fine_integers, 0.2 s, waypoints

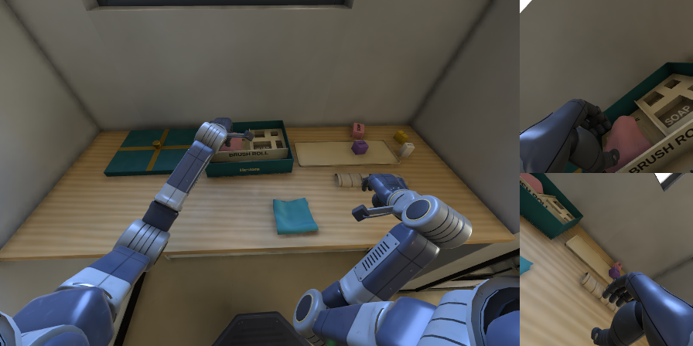R 418 -337 948, 24 -19 -95, 96 -7 26, 50, tips 15 14 125, 21 79 125, 4 80 125, -13 79 122, -27 82 109. L 725 83 944, 40 -1 -92, -92 3 -40, 34, tips 15 -22 124, 21 -72 125, 4 -71 126, -12 -72 122, -28 -74 109. Base. Camera 113 -4 1415, 67 -4 -74, -5 -100 0
41772,-33740,94839,20898,19058,736,5016,1478,1426,12454,2099,7929,12537,368,7956,12538,-1259,7924,12201,-2746,8180,10918,72524,8337,94400,-19654,20316,-4241,3446,1514,-2205,12441,2084,-7163,12529,401,-7139,12577,-1217,-7175,12150,-2771,-7352,10917,0,0,0

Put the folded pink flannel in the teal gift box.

41795,-33746,94834,20896,19057,733,5049,1488,1402,12454,2096,7949,12538,371,7966,12536,-1256,7943,12203,-2735,8142,10912,71325,8294,95619,-19656,20331,-4217,3469,1536,-2146,12462,2080,-7158,12531,397,-7145,12574,-1214,-7134,12110,-2762,-7359,10914,-6,23,-1
